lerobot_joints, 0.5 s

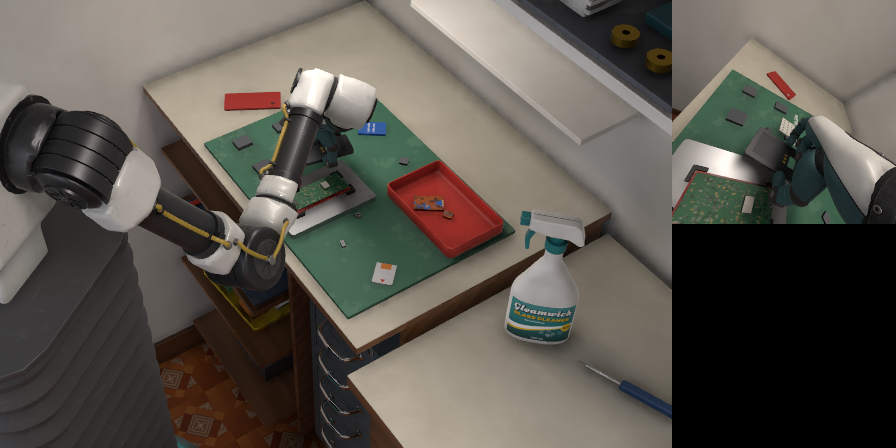R joints 21 24 94 47 -85 -35, 515 -298 945, 0 1 -100, 76 65 0, 27, tips 17 18 108, 16 76 108, 6 45 63, -10 43 56, -22 42 51. Torso joints 442. Base. Camera -716 -800 2172, 64 25 -73, 35 -94 -1
{"j1.pos": 21.1, "j2.pos": 23.8, "j3.pos": 93.8, "j4.pos": 47.2, "j5.pos": -84.6, "j6.pos": -35.0, "grip.pos": 28, "thumb_x.pos": 16.7, "thumb_y.pos": 18.4, "thumb_z.pos": 107.6, "index_x.pos": 16.2, "index_y.pos": 75.6, "index_z.pos": 107.6, "middle_x.pos": 6.4, "middle_y.pos": 45.0, "middle_z.pos": 63.3, "ring_x.pos": -10.1, "ring_y.pos": 43.2, "ring_z.pos": 56.1, "little_x.pos": -22.1, "little_y.pos": 41.8, "little_z.pos": 51.0, "t1.pos": 442.1, "forward.pos": 0.0, "left.pos": 0.0, "turn_left.pos": 0.0}

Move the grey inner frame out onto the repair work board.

{"j1.pos": 38.9, "j2.pos": 7.4, "j3.pos": 63.8, "j4.pos": 19.3, "j5.pos": -68.1, "j6.pos": -22.6, "grip.pos": 12, "thumb_x.pos": 17.5, "thumb_y.pos": 35.5, "thumb_z.pos": 102.3, "index_x.pos": 18.7, "index_y.pos": 59.6, "index_z.pos": 101.5, "middle_x.pos": 6.4, "middle_y.pos": 45.0, "middle_z.pos": 63.2, "ring_x.pos": -10.2, "ring_y.pos": 43.4, "ring_z.pos": 56.0, "little_x.pos": -21.8, "little_y.pos": 41.8, "little_z.pos": 50.9, "t1.pos": 442.1, "forward.pos": -0.1, "left.pos": -0.1, "turn_left.pos": 0.0}
